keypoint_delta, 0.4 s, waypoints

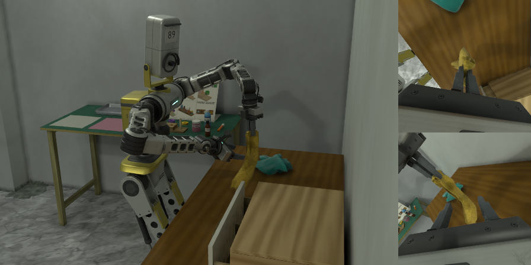R 148 665 1723, 72 39 58, 47 34 -82, 60. L 221 623 1845, 8 100 -2, 60 -7 -80, 7. Base. Camera 1679, -1 32 95, 100 2 0

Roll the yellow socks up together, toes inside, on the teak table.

R500500501496508500505493500 L500490498501501505504501496 B500500500
